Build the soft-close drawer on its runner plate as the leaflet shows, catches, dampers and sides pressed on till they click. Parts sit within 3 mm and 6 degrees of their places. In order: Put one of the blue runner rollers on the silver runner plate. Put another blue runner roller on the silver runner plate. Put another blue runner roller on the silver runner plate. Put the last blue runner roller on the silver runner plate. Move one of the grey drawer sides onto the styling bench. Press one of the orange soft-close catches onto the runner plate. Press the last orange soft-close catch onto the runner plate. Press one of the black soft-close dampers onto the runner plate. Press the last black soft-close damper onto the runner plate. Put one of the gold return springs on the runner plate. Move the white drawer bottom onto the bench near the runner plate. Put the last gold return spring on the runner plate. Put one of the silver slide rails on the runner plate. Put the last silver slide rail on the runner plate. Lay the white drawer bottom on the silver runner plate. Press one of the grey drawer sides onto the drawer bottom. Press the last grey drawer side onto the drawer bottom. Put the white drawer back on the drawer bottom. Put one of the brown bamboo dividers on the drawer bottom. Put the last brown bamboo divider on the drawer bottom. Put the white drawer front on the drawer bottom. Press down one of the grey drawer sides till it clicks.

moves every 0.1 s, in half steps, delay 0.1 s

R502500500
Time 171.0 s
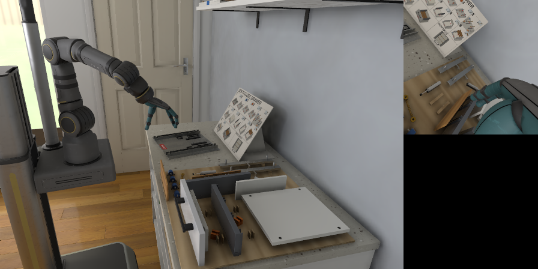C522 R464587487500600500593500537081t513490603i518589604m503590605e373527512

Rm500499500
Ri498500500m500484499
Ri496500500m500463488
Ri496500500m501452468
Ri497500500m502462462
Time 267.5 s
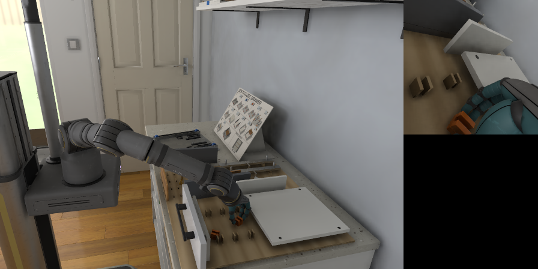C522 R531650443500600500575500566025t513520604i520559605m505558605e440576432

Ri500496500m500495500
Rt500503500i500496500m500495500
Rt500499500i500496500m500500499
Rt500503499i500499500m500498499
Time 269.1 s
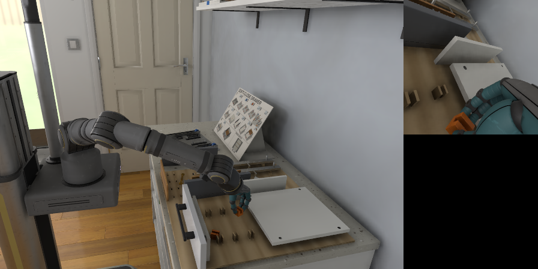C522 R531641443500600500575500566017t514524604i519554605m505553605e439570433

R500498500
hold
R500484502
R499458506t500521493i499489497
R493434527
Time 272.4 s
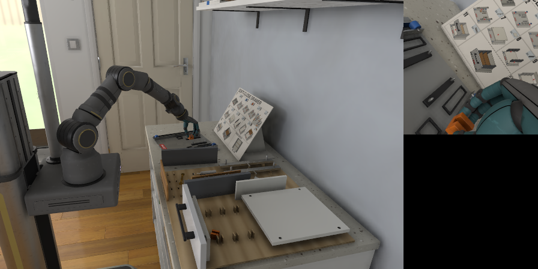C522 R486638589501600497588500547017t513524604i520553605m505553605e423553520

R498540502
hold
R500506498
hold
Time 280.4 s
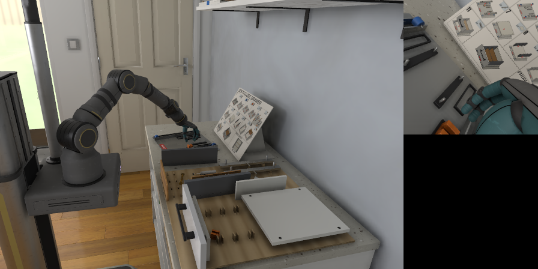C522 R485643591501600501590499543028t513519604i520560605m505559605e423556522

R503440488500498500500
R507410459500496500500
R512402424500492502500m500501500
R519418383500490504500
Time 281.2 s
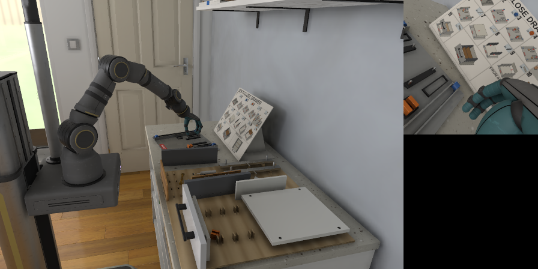C522 R489626570499600502587500550034t513516604i520562605m505563605e422540503

R528498322502478504500
R529500324503478506500e512484370
R529498326503476506500e510494370
R529498328505476506500
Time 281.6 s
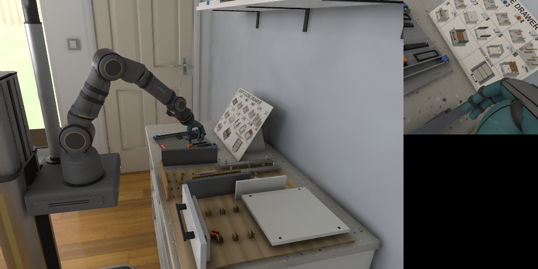C522 R493625543497600503581501559034t513516604i520562605m505563605e424535484

R529498328507474505500
R531496325506474503500
R531496324506474503500
R531496324506474503500
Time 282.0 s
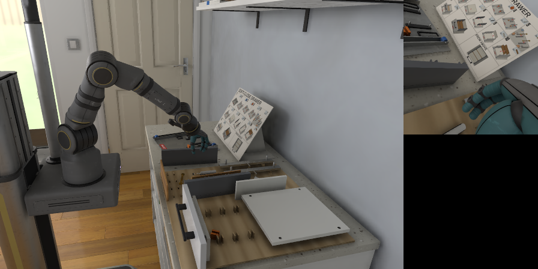C522 R497626517494600504572502569034t513516604i520562605m505563605e425536464

R530496322505474506500
R528498322505476506500
R528500322505476506500
R529500324505478506500
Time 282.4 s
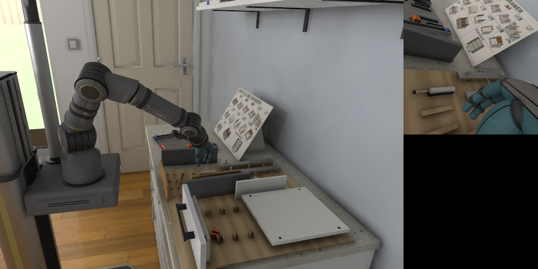C522 R502625490491599506562501578034t513516604i520562605m505563605e425542447

R527502324503478506500
R527502324502478504500
R527504324502480504500
R527510326502482504500
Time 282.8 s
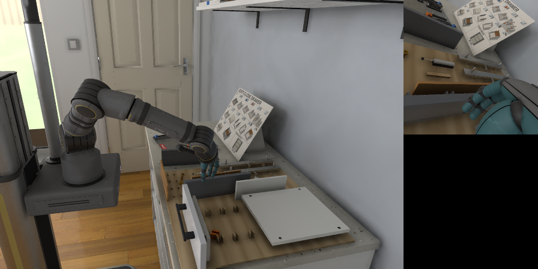C522 R506625463488599507552500585034t513516604i520562605m505563605e427552436

R527522332502484504500
R522542355500486504500
R517564381500490504500
R509576422
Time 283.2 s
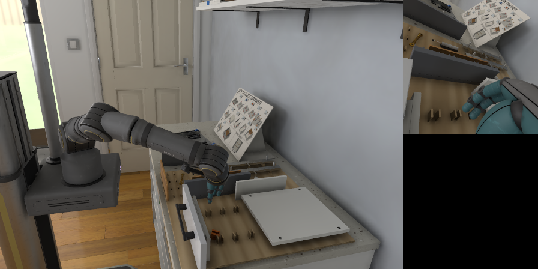C522 R510627437486599508544499590034t513516604i520562605m505563605e435567431

R507576457
R504556483498498500500
hold
hold
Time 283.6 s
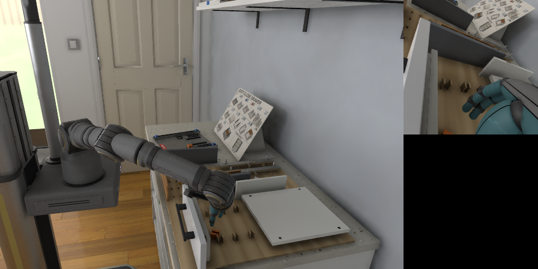C522 R511638427484598508542500591034t513516604i520562605m505563605e441580431

R502504500
hold
hold
hold
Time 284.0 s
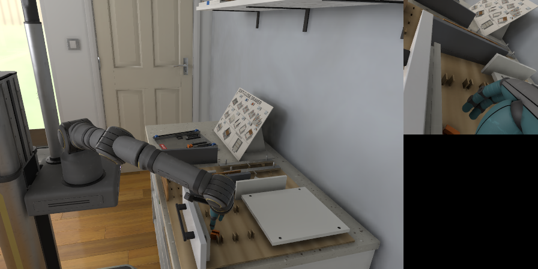C522 R511640426484598507541500591034t513516604i520562605m505563605e441581431

R500522500500506500500
R498546500500510500500
R498558500
R498556500
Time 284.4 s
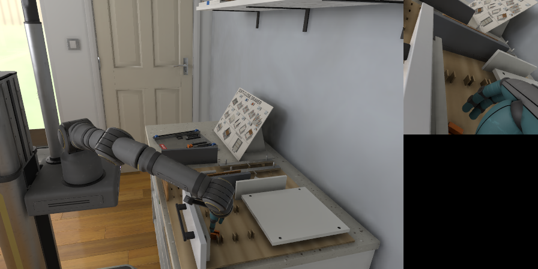C522 R511644426484598508544500590034t513516604i520562605m505563605e441582431

R500538500
hold
hold
hold
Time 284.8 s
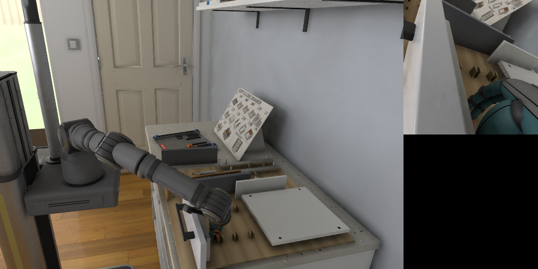C522 R511650426484598508545500589034t513516604i520562605m505563605e441585430

hold
Rt500503500i500497500m500498500
Rt500505500i500495500m500496500
Rm500496500
Rt500504500i500495500m500495500
Rt500504500i500495500m500496500
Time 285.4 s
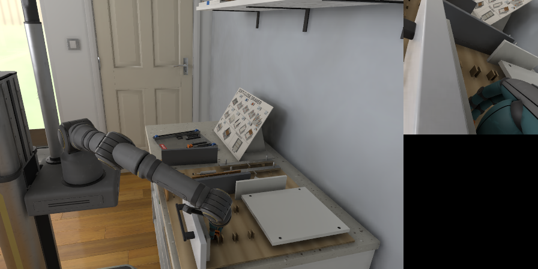C522 R511650426485598508545500589027t513520604i520559605m505560605e441585430

Rt500504500i500495500m500496500
Rt500504500i500495500m500498500
Rt500499500i500499500m500499500
Rt500508498i499496499m500496499
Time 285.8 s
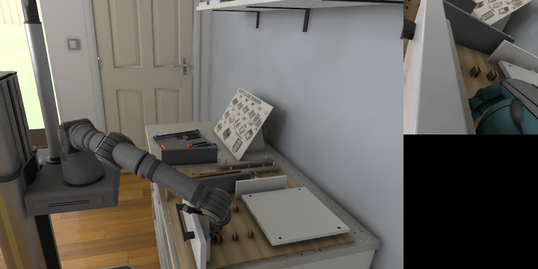C522 R511650426485598508545500589020t513523605i520554606m505557605e441585430

Rt501517495i498492497m500492497
R500498500t502523492i498489496m499489496
R500484500
R500466500t503522492i499488496m499489495
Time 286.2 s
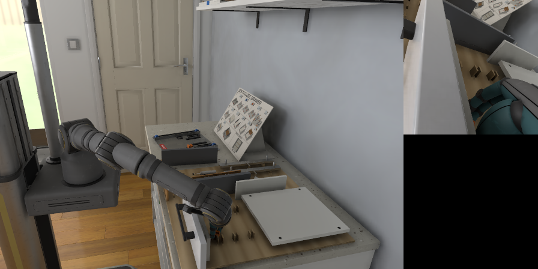C522 R511650426485598508545500589017t513525604i520553605m506556605e441585430

R500448500
R500438500
R500450500m500489496
hold
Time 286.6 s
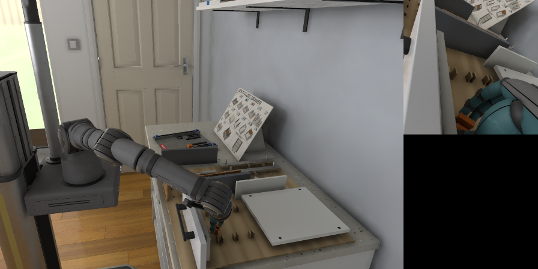C522 R511644426485599508545500589017t513525604i520553605m505555605e440581430

hold
hold
hold
hold
